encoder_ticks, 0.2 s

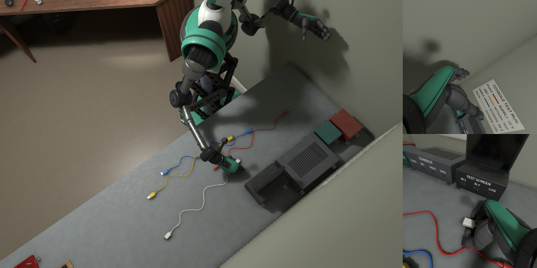R joints -23 17 49 93 69 -63 -19, 289 -519 -3, 22 44 -87, 90 -44 1, 19, tips 17 23 106, 17 71 108, 6 43 74, -10 40 66, -21 39 60. L joints 23 6 -23 136 5 -72 102, 475 10 436, 50 -86 -12, -85 -51 11, 96, tips 15 12 123, 21 -106 124, 4 -106 125, -13 -107 122, -28 -104 102. Torso joints 369. Base. Camera 324 -968 1465, -17 35 -92, 95 32 -6
1790,2247,2608,3111,2829,1330,1834,19,17,23,106,17,71,108,6,43,74,-10,40,66,-21,39,60,2308,2118,1791,3599,2110,1224,3209,96,15,12,123,21,-106,124,4,-106,125,-13,-107,122,-28,-104,102,369,0,0,2048

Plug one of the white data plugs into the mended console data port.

1792,2246,2607,3106,2830,1332,1829,12,17,28,106,18,66,108,6,44,75,-10,40,66,-21,39,60,2309,2117,1790,3597,2109,1223,3210,96,15,12,123,21,-106,124,4,-106,125,-13,-107,122,-28,-104,102,368,0,0,2048
